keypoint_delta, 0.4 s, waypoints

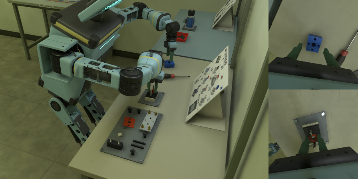R 108 796 1141, -1 100 2, 93 1 -36, 28. L 248 785 1522, -1 100 0, 14 0 -99, 74. Base. Camera 856, 0 57 82, 100 -1 0

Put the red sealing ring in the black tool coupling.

R499514500526501490474500510 L500500500 B500500500
